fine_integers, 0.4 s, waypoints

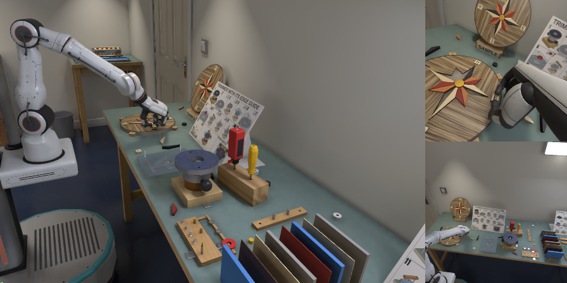R 565 -55 854, -1 23 -97, 100 -3 -2, 6, tips 24 46 155, 25 83 157, 9 63 94, -14 59 84, -31 58 76. Base. Camera 141 -1448 1434, 44 80 -41, 89 -46 4
56539,-5458,85425,-21226,-20591,-2287,567,2414,4584,15476,2537,8307,15701,896,6255,9436,-1437,5913,8409,-3059,5784,7625,0,0,0

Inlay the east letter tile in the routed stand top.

56737,-5607,84965,-21297,-20318,-2618,0,2442,4918,15323,2553,7987,15514,891,6258,9429,-1468,5951,8370,-2992,5757,7674,10,-13,0
